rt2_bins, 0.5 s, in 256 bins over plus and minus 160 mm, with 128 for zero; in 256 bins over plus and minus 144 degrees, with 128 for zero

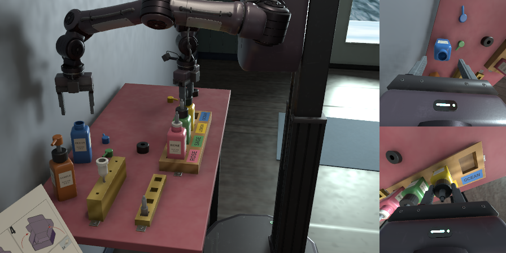R 314 -32 149, 0 0 -100, -42 -91 0, 42. L 652 165 183, 0 0 -100, -98 -18 0, 79. Base. Camera 227 1405 762, 5 -89 -45, -100 -6 1

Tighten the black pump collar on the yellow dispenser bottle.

0 128 128 128 128 128 88 179 128 128 128 128 128 128 71 128 128 128
